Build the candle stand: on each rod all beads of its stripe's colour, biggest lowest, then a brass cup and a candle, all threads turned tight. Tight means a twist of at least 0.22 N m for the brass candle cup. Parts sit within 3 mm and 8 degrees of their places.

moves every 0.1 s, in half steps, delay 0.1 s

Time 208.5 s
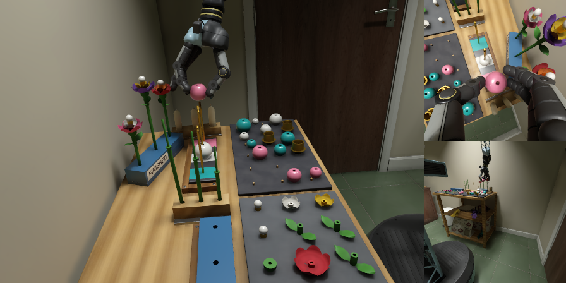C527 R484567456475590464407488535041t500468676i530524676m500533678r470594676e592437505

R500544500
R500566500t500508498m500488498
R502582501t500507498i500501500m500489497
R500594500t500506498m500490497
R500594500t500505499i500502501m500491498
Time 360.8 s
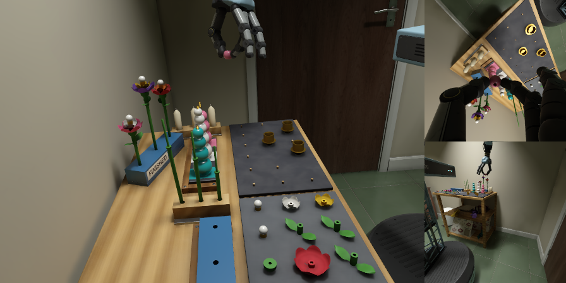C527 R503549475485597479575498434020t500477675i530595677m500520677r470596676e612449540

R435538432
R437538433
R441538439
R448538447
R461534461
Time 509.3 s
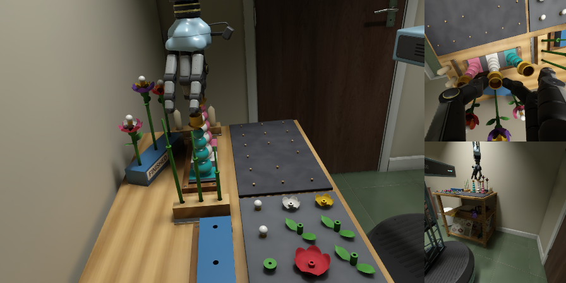C527 R484563435498600495458495410024t500475676i530601674m500523678r470596676e581442480

R502498501500552500500
hold
R502498501500502500500
hold
Rt500506498i500505497m500490497
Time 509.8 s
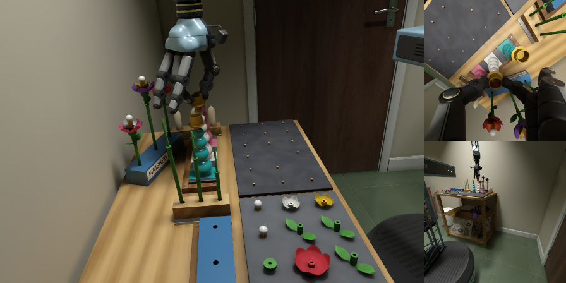C527 R484563435496600496432495427024t500475675i530601674m500523678r470596676e582440477

Rt500502499i500502499m500497499
R502498501500498500500t500499500i500501500m500501500
Ri500499500
R502500501500498500500t500499500
Rt500499500m500500499
R501500498500490500500t500496500i500505497m500503500r500505497
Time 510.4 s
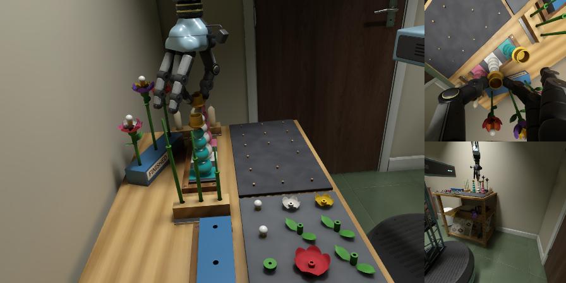C527 R484563435497600496433495426028t500474676i530601674m500526678r470596676e582441477

R500498500500458500500m500503500
R499498502500426500500i500505497r500506497e493518528
R498500504500410500500i500510493r500514492
R498500499500408500500t500499500i500515490r500516490
R498500499499408502500i500514489r500515490
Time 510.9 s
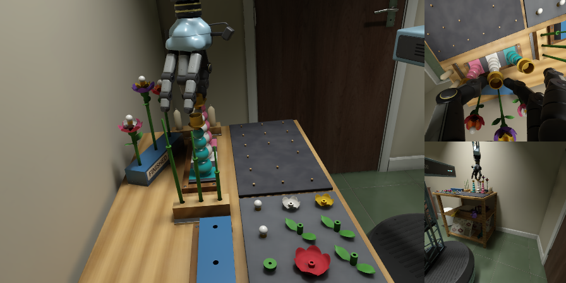C527 R484562435499600495480495402034t500470676i530610669m500528678r470608670e580446484

R500500500500408500500t500499500i500511491r500511491
R500500500500408500500r500508493
R498500499500408500500i500504497
R498500499500408500500r500503497
R499500497500408500500i500501499r500502498
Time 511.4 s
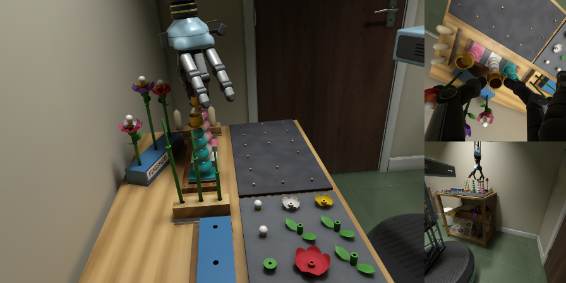C527 R483562435503600496560495420035t500469676i530624657m500528678r470623658e576454492

R501500498500408500500e490524511
R501500498500408500500e490528515
R502500496500408500500
R501500498500408500500
R500500500499408502500
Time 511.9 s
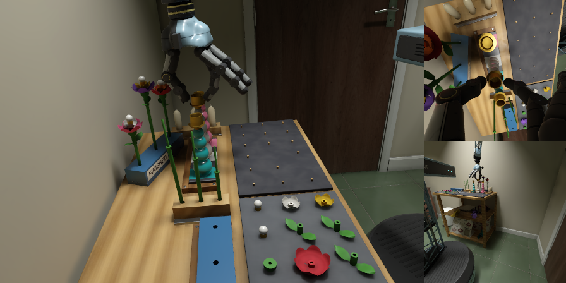C527 R483563435506600499600494493035t500469676i530625657m500528678r470624657e573462496

R501498498499408502500
R501500498502408501500
R502500496502408501500
R504500497500410500500
R502500501500410500500
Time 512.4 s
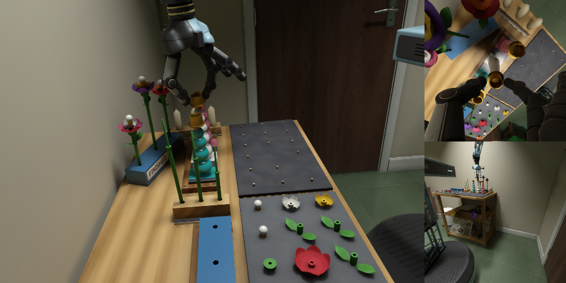C527 R483563435504600504571495570035t500469676i530625657m500528678r470624657e572467499

R502500501500408500500
R503500499500408500500
R503500499499410502500
R503498499499420502500
R503500499500452500500
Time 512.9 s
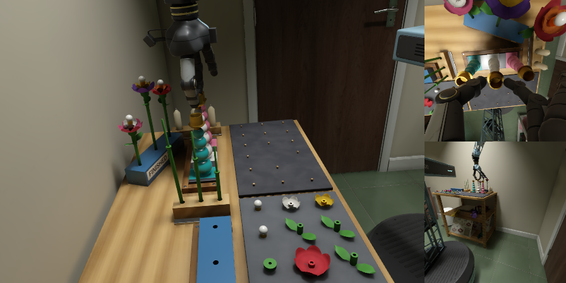C527 R484563435500600505496495600035t500469676i530625657m500528678r470624657e572472504

hold
hold
R500498500
Rt500502500m500498500
R500498500t500505500m500494500
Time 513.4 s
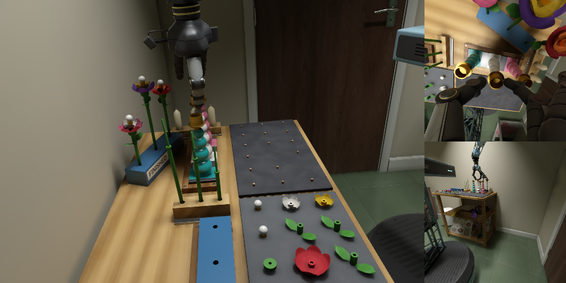C527 R484563435499600505483495598035t500469676i530625657m500528678r470624657e572472504

R502496501t500509500m500491500
R502496501500502500500t500510500m500494500
Rt500500499i500499501m500496498r500499501
R500500500500502500500t500502498i500494505m500491496r500496504
R500500500500510500500t500505497i500493506m500485494r500493506
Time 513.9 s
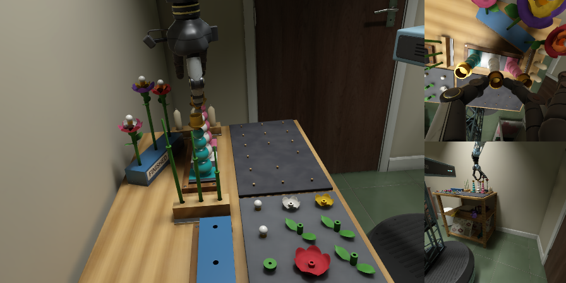C527 R484562435499600505484495599026t500475675i530623658m500525678r470624658e572472504

R500498500500542500500i500492506m500486495r500492506
R501498498500574500500t500508497i500492506m500485495r500492506
R500498500500590500500t500508498i500492506r500492506e502470474
R498498499500594500500i500492505r500492505
R498496499500594500500i500492505r500492505
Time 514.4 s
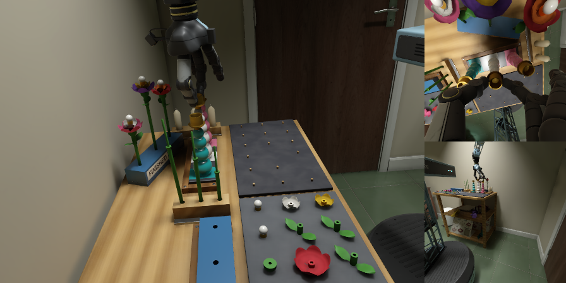C527 R483563435502600504545495589024t500476675i530611668m500523678r470611667e572467500

R500498500500592500500i500492505r500492505
R500498500500592500500i500492505r500492505
R500498500500592500500i500492505r500492505
R499498502500592500500i500492504r500492504
R499498502500592500500
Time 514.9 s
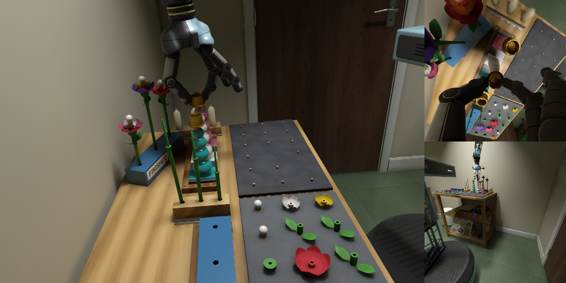C527 R483563435505600501597495525024t500476675i530599675m500524678r470599674e573462496

R500498500500592500500
R499498502500592500500i500498501r500497501
R501498503500592500500e511470483
R502498501498592499500
R502498501498592499500
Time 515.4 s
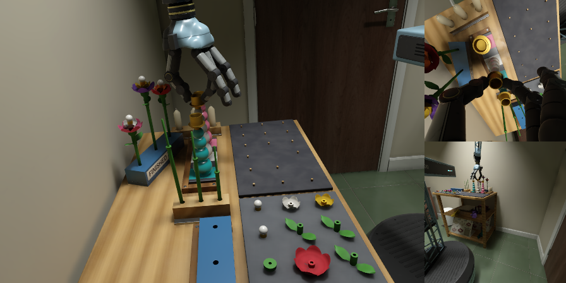C527 R483563435504600497583495445024t500475675i530595676m500523678r470594676e576456492

R501498503500592500500
R502498501500592500500
R502498501500592500500
R502498501498592499500
R502498501500592500500
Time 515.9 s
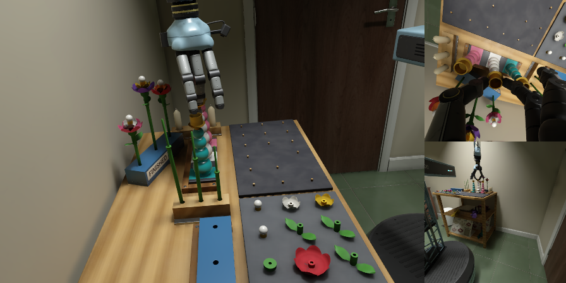C527 R484563435500600495514495401024t500475675i530595676m500523678r470594676e579448487

R502498501500592500500e514466462
R503498499500592500500
R502498501498592499500
R502498501498582499500
R502498501500548500500
